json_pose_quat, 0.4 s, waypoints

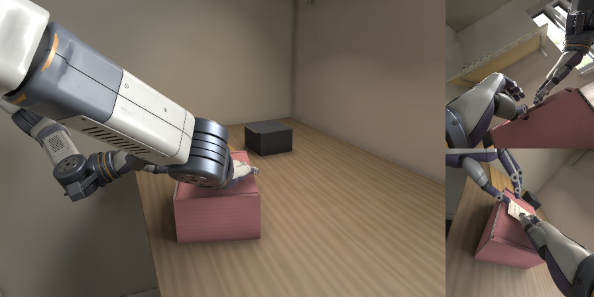R 647 -123 872, 11 20 -97, 43 87 23, 30, tips 56 104 74, 27 142 96, 5 154 101, -17 144 97, -40 123 85. L 597 -18 938, 91 -16 -37, -38 1 -93, 13, tips 16 -32 124, 21 -61 126, 5 -61 125, -13 -62 121, -28 -64 109. Base. Camera 538 -648 1181, 21 92 -33, 97 -23 -4
{"right": {"position": [0.647, -0.123, 0.872], "rotation": [0.033, 0.227, 0.967, 0.110], "gripper": 0.030, "thumb": [0.056, 0.104, 0.074], "index": [0.027, 0.142, 0.096], "middle": [0.005, 0.154, 0.101], "ring": [-0.017, 0.144, 0.097], "little": [-0.040, 0.123, 0.085]}, "left": {"position": [0.597, -0.018, 0.938], "rotation": [0.348, -0.550, 0.620, -0.439], "gripper": 0.013, "thumb": [0.016, -0.032, 0.124], "index": [0.021, -0.061, 0.126], "middle": [0.005, -0.061, 0.125], "ring": [-0.013, -0.062, 0.121], "little": [-0.028, -0.064, 0.109]}, "base": [0.000, 0.000, 0.000]}

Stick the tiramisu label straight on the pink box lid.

{"right": {"position": [0.645, -0.126, 0.863], "rotation": [0.022, 0.233, 0.969, 0.086], "gripper": 0.015, "thumb": [0.056, 0.103, 0.074], "index": [0.027, 0.142, 0.097], "middle": [0.002, 0.143, 0.112], "ring": [-0.016, 0.142, 0.100], "little": [-0.039, 0.123, 0.085]}, "left": {"position": [0.563, -0.010, 0.903], "rotation": [0.347, -0.550, 0.620, -0.439], "gripper": 0.014, "thumb": [0.015, -0.031, 0.124], "index": [0.022, -0.061, 0.125], "little": [-0.028, -0.063, 0.109]}, "base": [0.000, 0.001, 0.001]}
